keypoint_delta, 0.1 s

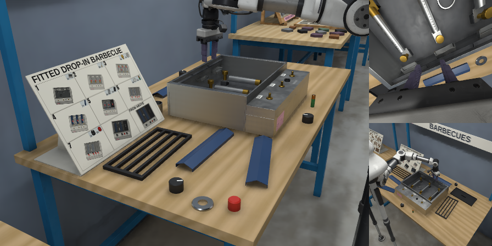R 94 383 1474, -2 100 2, -70 0 -71, 48. Base. Camera 543, -1 42 91, 100 2 0

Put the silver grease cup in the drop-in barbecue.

R457496463477500519516500482 B500500500
